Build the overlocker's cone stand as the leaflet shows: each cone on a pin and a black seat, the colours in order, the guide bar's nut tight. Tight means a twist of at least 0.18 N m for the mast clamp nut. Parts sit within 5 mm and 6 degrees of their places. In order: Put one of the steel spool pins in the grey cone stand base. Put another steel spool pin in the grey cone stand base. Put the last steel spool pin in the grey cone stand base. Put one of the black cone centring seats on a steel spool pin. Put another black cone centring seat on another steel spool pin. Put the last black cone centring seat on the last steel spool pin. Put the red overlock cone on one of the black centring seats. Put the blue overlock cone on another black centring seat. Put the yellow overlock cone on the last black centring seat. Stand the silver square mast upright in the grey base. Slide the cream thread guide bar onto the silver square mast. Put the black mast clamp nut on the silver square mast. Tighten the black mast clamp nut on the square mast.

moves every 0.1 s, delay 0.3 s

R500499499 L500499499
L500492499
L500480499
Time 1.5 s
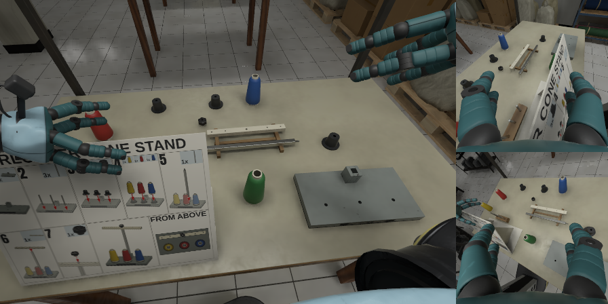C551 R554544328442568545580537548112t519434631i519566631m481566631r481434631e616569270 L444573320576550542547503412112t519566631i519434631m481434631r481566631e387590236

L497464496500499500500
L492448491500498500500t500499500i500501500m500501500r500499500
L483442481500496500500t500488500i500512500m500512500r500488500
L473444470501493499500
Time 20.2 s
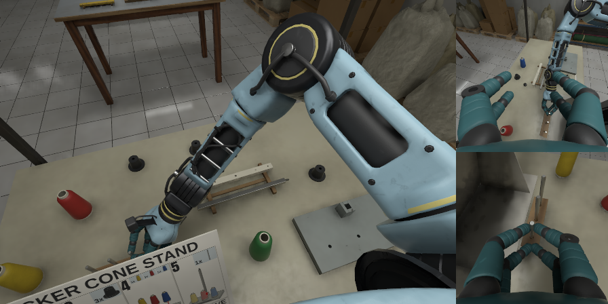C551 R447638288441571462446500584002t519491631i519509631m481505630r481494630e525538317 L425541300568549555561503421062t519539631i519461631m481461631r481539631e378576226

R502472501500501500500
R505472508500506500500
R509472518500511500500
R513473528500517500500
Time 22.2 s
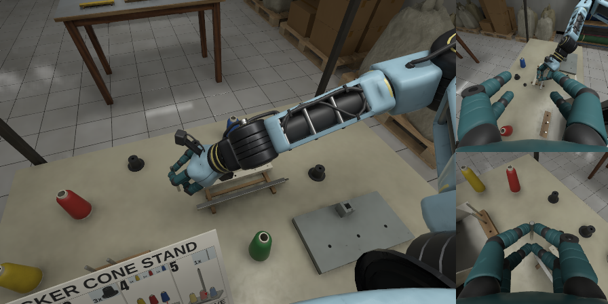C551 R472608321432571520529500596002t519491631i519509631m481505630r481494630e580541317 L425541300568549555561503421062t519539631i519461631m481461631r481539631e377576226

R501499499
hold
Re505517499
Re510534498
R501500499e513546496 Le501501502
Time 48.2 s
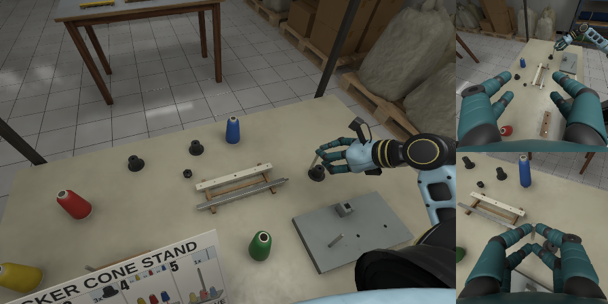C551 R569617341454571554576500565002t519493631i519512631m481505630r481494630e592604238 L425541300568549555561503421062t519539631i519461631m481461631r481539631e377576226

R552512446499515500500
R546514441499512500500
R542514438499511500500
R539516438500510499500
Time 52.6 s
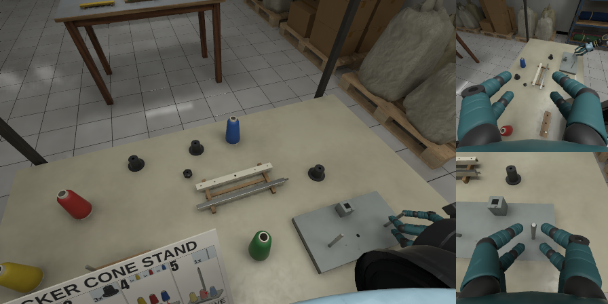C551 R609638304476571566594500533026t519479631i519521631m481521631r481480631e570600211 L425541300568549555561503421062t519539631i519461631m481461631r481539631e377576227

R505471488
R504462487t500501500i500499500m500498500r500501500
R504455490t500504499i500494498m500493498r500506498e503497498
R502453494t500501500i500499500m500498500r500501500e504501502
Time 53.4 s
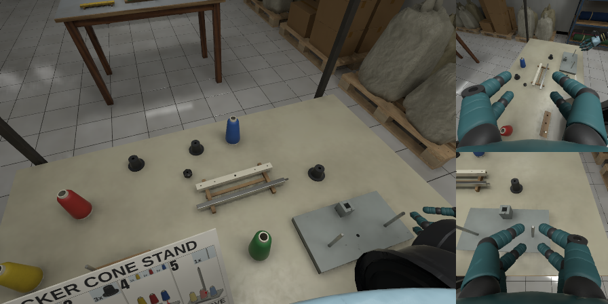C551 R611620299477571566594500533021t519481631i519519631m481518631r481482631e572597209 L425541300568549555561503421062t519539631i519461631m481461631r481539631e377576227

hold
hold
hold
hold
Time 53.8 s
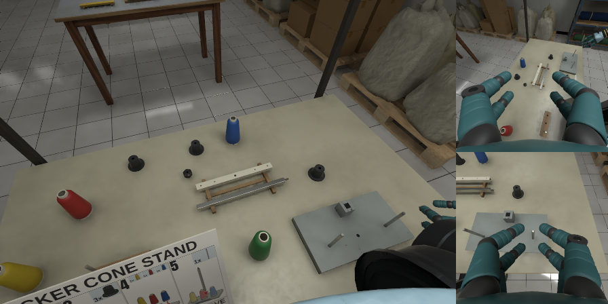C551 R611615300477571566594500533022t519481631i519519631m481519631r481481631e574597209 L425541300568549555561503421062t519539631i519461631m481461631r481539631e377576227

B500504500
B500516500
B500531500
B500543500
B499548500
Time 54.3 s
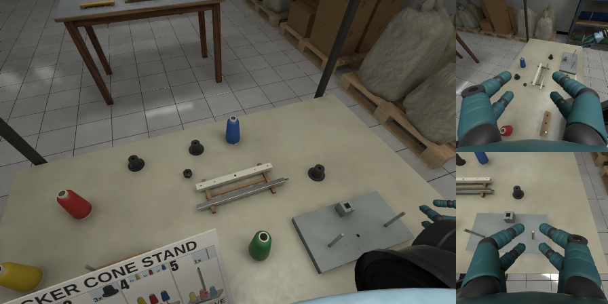C551 R610615299476571566594500533022t519481631i519519631m481519631r481481631e571597208 L424541300568549555561503421062t519539631i519461631m481461631r481539631e375576226

R497498498 B499545500
B500535500
B500519500
hold
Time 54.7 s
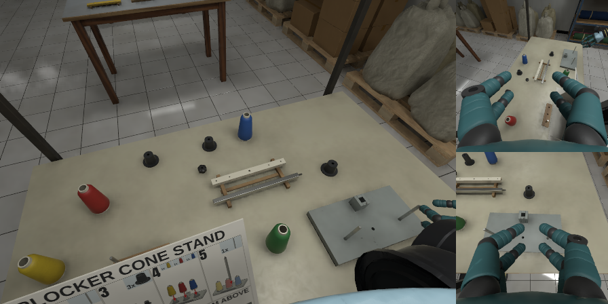C551 R610615299477571566594500533022t519481631i519519631m481519631r481481631e572597209 L424541300568549555561503421062t519539631i519461631m481461631r481539631e376576226

hold
hold
hold
hold
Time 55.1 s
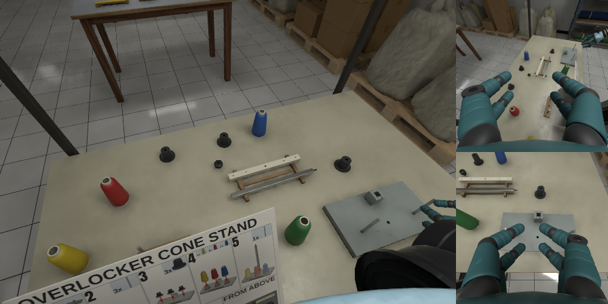C551 R611615300476571566594500533021t519481631i519519631m481519631r481481631e574597209 L425541300568549555561503421062t519539631i519461631m481461631r481539631e377576227

hold
hold
hold
hold
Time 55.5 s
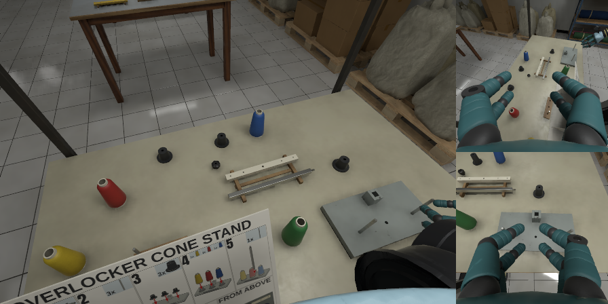C551 R611615300477571566594500533021t519481631i519519631m481519631r481481631e574597209 L425541300568549555561503421062t519539631i519461631m481461631r481539631e378576227

hold
hold
R500501499 L500501499
R500507500e500507500 L500506499e500507500
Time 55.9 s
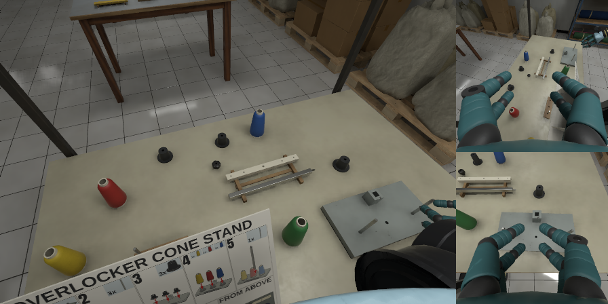C551 R610615300476571566594500533021t519481631i519519631m481519631r481481631e573597209 L424541300568549555561503421062t519539631i519461631m481461631r481539631e377576227

R501515500e500515500 L501515500e500515500
R500522500e500523500 L501522500e500523500
R500524500e501525500 L500524500e500525501
R500520499e500521500 L500520499e500520501
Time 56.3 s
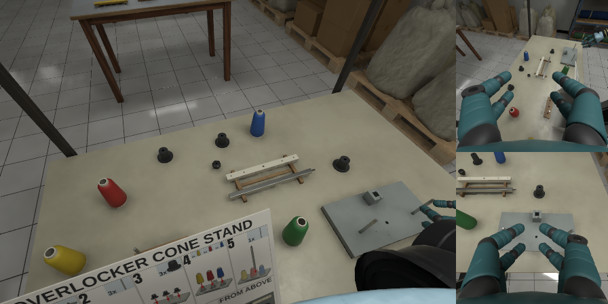C551 R611616300476571566594500533021t519481631i519519631m481519631r481481631e573597209 L424541300568549555561503421062t519539631i519461631m481461631r481539631e377576227

hold
hold
hold
hold
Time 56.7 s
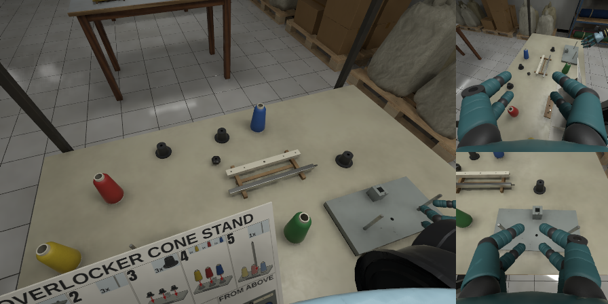C551 R611615300476571566594500533021t519481631i519519631m481519631r481481631e574597209 L424541300568549555561503421062t519539631i519461631m481461631r481539631e377576227

hold
R494497510500498500500
R486494521500495500500
R475489535500490500500
R467487544500487500500
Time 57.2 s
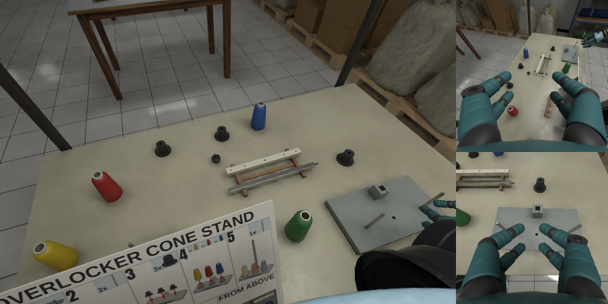C551 R611615299476571566594500533021t519481631i519519631m481519631r481481631e574597209 L424541300568549555561503421062t519539631i519461631m481461631r481539631e377576227

R458485549500483500500
R451485548500481500500
R444486543501478500500
R439488536501476500500
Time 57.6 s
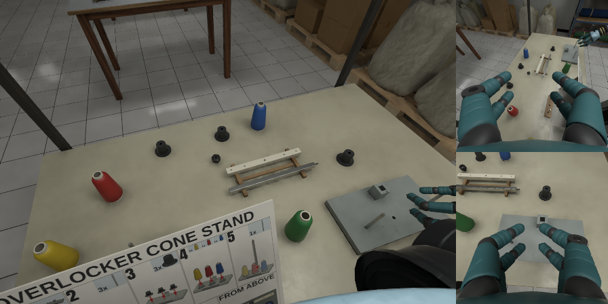C551 R603612310470571563590500543021t519481631i519519631m481519631r481481631e582598216 L424541300568549555561503421062t519539631i519461631m481461631r481539631e377576227

R435490527501474500500
R434493518500474500500
R434496510500474501500
R434498504500474501500
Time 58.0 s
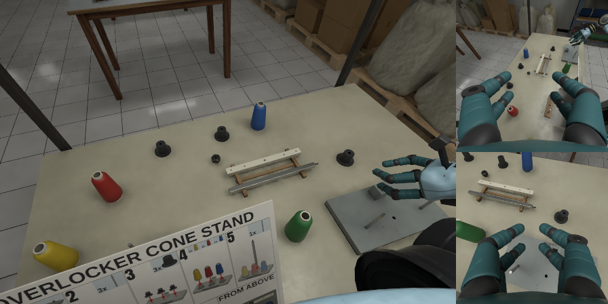C551 R585608324456571555578500563021t519481631i519519631m481519631r481481631e592598227 L424541300568549555561503421062t519539631i519461631m481461631r481539631e377576227

R434498501500473501500
R434499500501473501500
R434499499501473501500
R434499499500474501500
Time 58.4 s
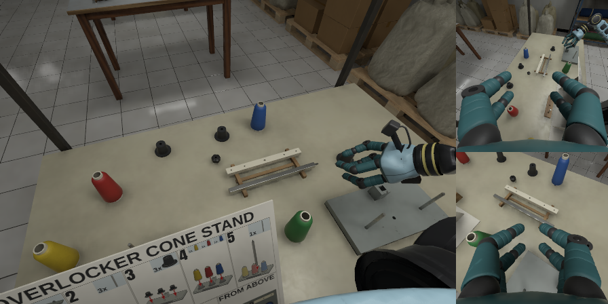C551 R564607327443572540558500582021t519481631i519519631m481519631r481481631e598598237 L424541300568549555561503421062t519539631i519461631m481461631r481539631e377576227

R434499499500474501500e516489554
R434499499500474501500
R434499499500473501500
R434499498500473501500
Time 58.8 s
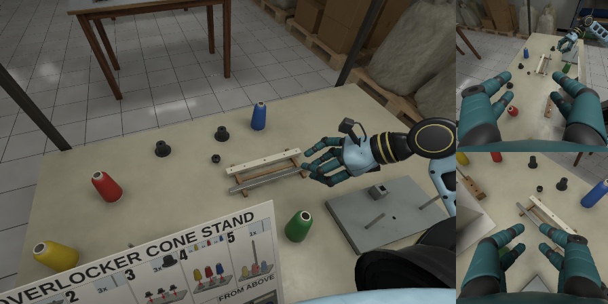C551 R543607328434571522532500595021t519481631i519519631m481519631r481481631e603596251 L424541300568549555561503421062t519539631i519461631m481461631r481539631e377576227

R434499499500474500500e492485572
R435500499501474500500e477494570
R435499500501475501500e460507566
R435499500501474501500
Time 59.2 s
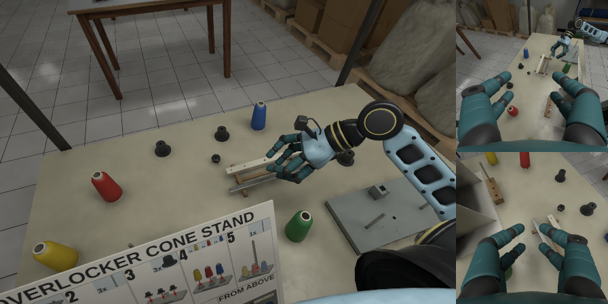C551 R521607327430571502503501600021t519481631i519519631m481519631r481481631e605591273 L425541300568549555562503421062t519539631i519461631m481461631r481539631e377576226

R433499499501474501500
R432499498501473501500
R431500492501473500500
R432502485501474500500
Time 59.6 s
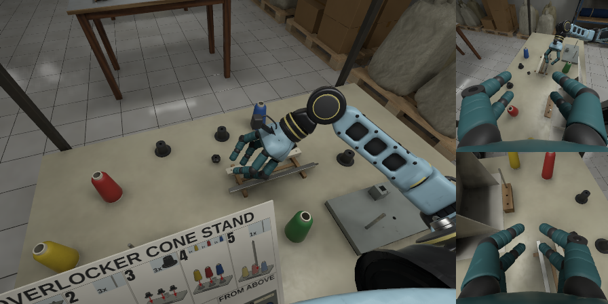C551 R501607327432571483476501597021t519481631i519519631m481519631r481481631e592594292 L425541300568549555562503421062t519539631i519461631m481461631r481539631e377576226

R434506473501475500500
R439510462501477501500
R446514452501479501500
R452517446501482501500
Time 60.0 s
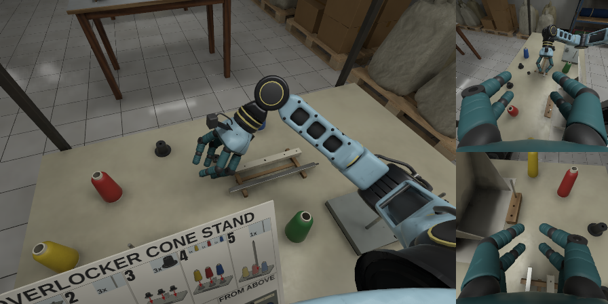C551 R481608325440571464450501586021t519481631i519519631m481519631r481481631e570596304 L425541300568549555561503421062t519539631i519461631m481461631r481539631e377576226

R458520443500484501500
R462521445500486501500
R470522454500490501500
R477520466
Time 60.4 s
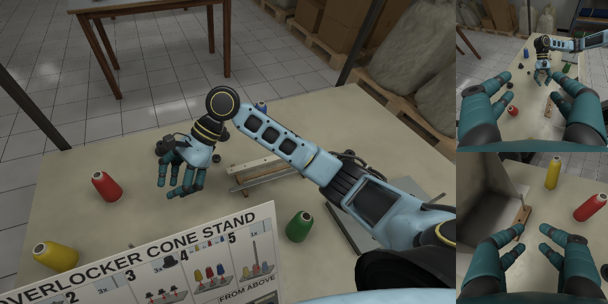C551 R464612311449571452431500573021t519481631i519519631m481519631r481481631e555599305 L425541299568549555561503421062t519539631i519461631m481461631r481539631e378576226

R487514479
R494508489
hold
hold
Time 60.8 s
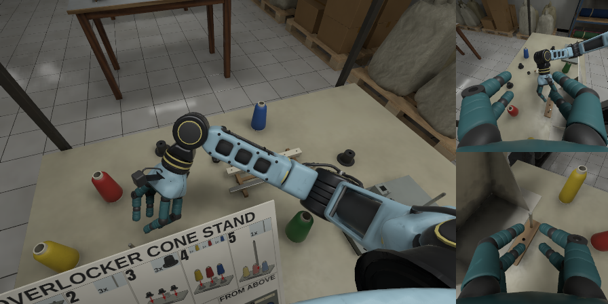C551 R453620296454571446424500565021t519481631i519519631m481519631r481481631e549602302 L425541300568549555561503421062t519539631i519461631m481461631r481539631e378576226

hold
hold
hold
Re500496503
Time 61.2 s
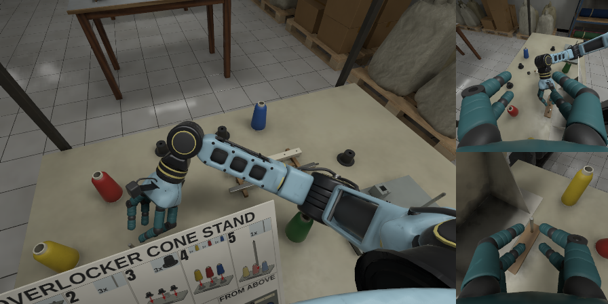C551 R453621295454571446424500565021t519481631i519519631m481519631r481481631e548602302 L425541300568549555561503421062t519539631i519461631m481461631r481539631e378576226

Re503491509
Re506486514
hold
hold
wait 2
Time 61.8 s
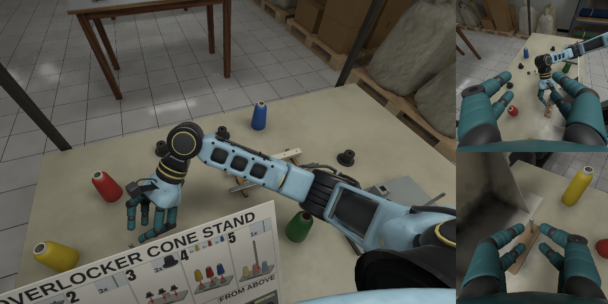C551 R453621295454571447424500565021t519481631i519519631m481519631r481481631e550599305 L425541300568549555561503421062t519539631i519461631m481461631r481539631e378576226

R498505496
R496510492500499500500
R493516489
R493518488
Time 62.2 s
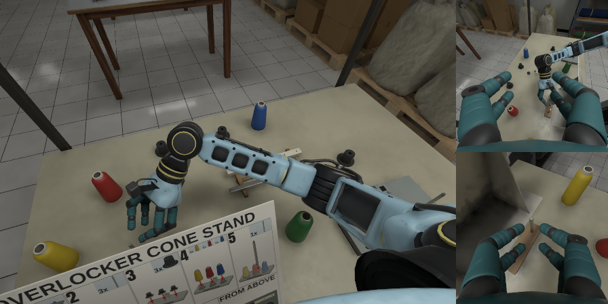C551 R453621295454571446424500565021t519481631i519519631m481519631r481481631e550599305 L425541300568549555561503421062t519539631i519461631m481461631r481539631e378576226

R493518489
R494515491
R496510493
hold
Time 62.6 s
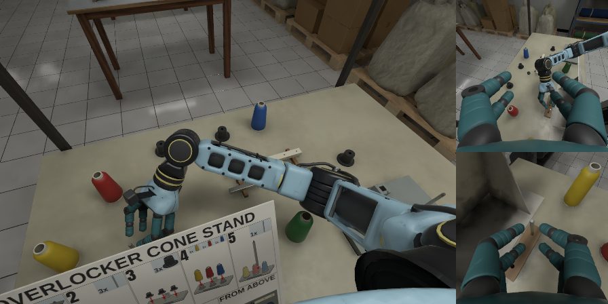C551 R450626292455571446423500564021t519481631i519519631m481519631r481481631e548601303 L425541300568549555561503421062t519539631i519461631m481461631r481539631e378576226

R500502498
Rt500505500i500496500m500494500r500505500
hold
Rt500505500i500495500
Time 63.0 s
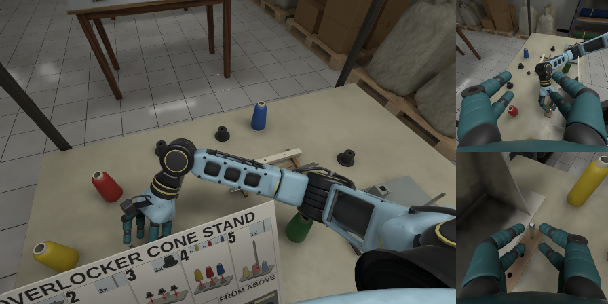C551 R449629290455571446423500564021t519481631i519519631m481519631r481481631e547601302 L425541300568549555561503421062t519539631i519461631m481461631r481539631e378576226

Rt500505500i500495500m500494500r500505500
Rt500505500i500496500m500494500r500505500
Rt500505500i500495500m500494500r500505500
Rt500505500i500495500m500494500r500505500
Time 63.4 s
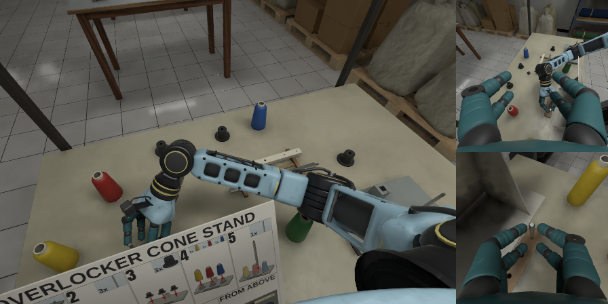C551 R449629290455571446423500564012t519486631i519515631m481514631r481485631e547602302 L425541300568549555561503421062t519539631i519461631m481461631r481539631e378576226

Rt500499500i500501500m500495500r500505500
Rt500499500i500501500r500505500
Rt500503499i500496499m500497499r500502499
Rt500508497i500489496m500491495r500508496
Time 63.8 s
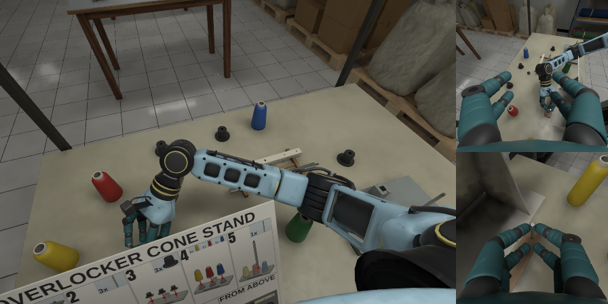C551 R449629290455571446423500564005t519491632i519512632m481507631r481491631e547602302 L425541300568549555561503421062t519539631i519461631m481461631r481539631e378576226

Rt500512495i500483493m500485492r500513493
Rt500512495i500482492m500484491r500515492
hold
hold
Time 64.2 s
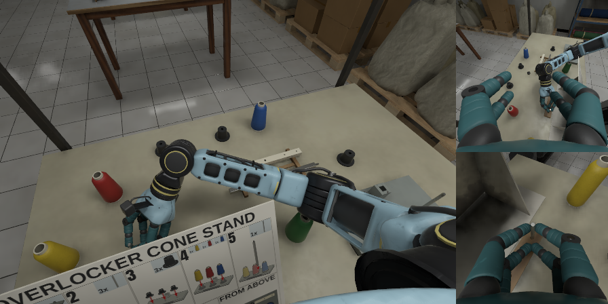C551 R449629290455571446423500564003t519492631i519511631m481505631r481493631e547602302 L425541300568549555561503421062t519539631i519461631m481461631r481539631e378576226

R501491500
R501483500
R501476500
R503473500500501500500
R512470506500503500500
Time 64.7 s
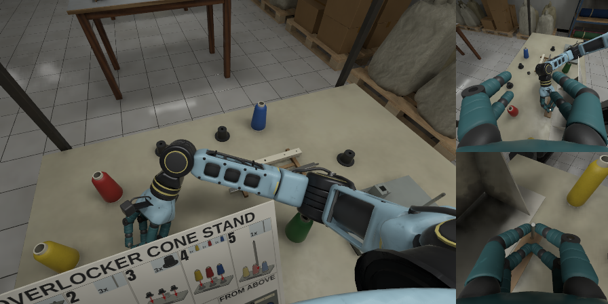C551 R449627290455571446423500564002t519492631i519511631m481504631r481494630e547601303 L425541300568549555561503421062t519539631i519461631m481461631r481539631e378576226

R522467513500505500500
R535465523500509500500
R545464529500511500500
R551464534500513500500
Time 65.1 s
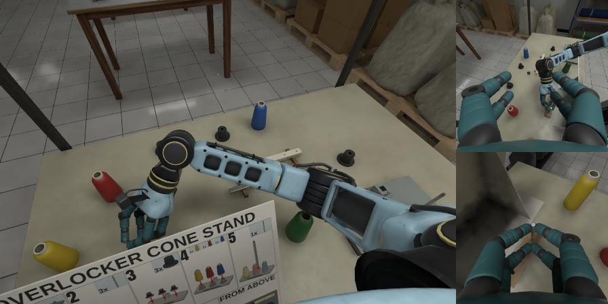C551 R450620291454571447425500566002t519492631i519511631m481504631r481494630e549599305 L425541300568549555561503421062t519539631i519461631m481461631r481539631e378576226

R554464535499514500500
R555465536499514500500
R556466536499515500500
R558469537500516500500e553478495
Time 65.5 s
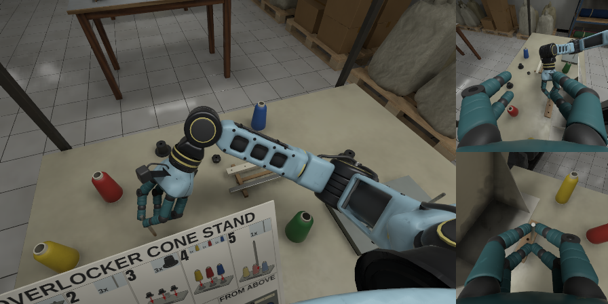C551 R463609301447571453433499574002t519492631i519511631m481504631r481494630e563596307 L425541300568549555561503421062t519539631i519461631m481461631r481539631e378576226

R559473537500517500500
R561477537500517499500
R562480536499518499500
R563484536499519499500
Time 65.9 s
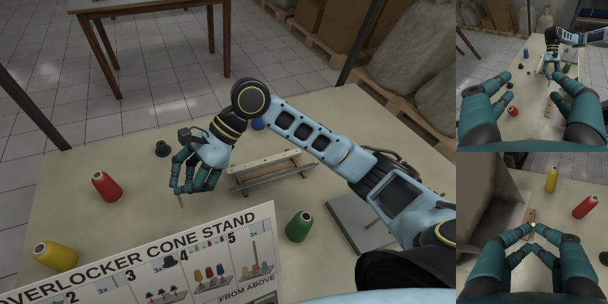C551 R480598312440571463447500585002t519492631i519511631m481504631r481494630e580590305 L425541300568549555561503421062t519539631i519461631m481461631r481539631e378576226

R564487536500520500500
R565490536500521500500
R566493536500522500500
R566494535500522499500e540464463
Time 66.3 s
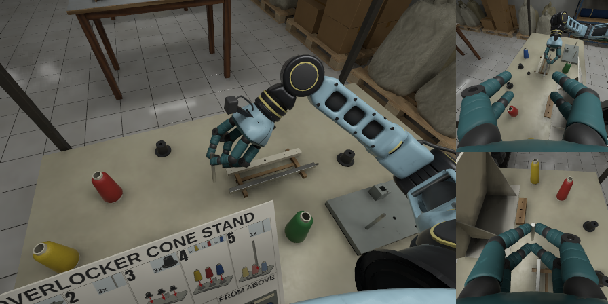C551 R499592324434571475465500594002t519492631i519511631m481504631r481494630e596582298 L425541300568549555561503421062t519539631i519461631m481461631r481539631e377576226

R565495534500522499500e528480465
R565496532501522499500
R566499528500523499500
R568502522500524499500
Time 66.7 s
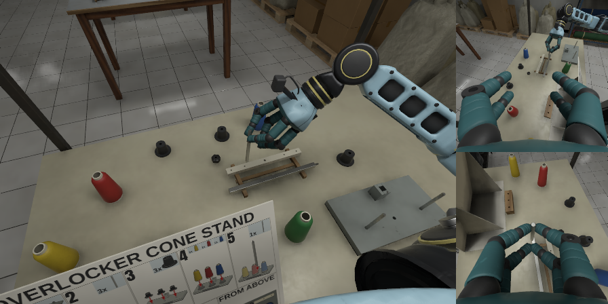C551 R519590336430570491488500599002t519492631i519511631m481504631r481494630e610571286 L425541300568549555561503421062t519539631i519461631m481461631r481539631e377576226

R569506513500526499500
R568510503500526499500
R566514493499527498500
R563518483499527498500
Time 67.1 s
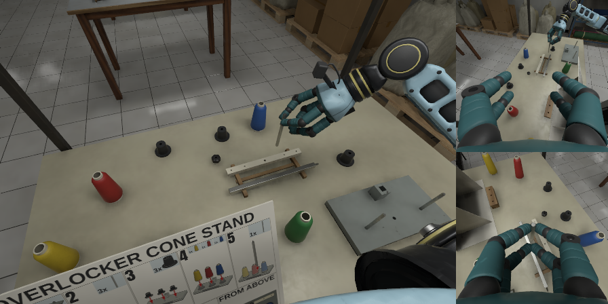C551 R539589345429570509512500599002t519492631i519511631m481504631r481494630e611580275 L425541300568549555561503421062t519539631i519461631m481461631r481539631e377576226

R560521475499527498500
R558524467499526499500
R556525461499526499500
R555527456499526499500
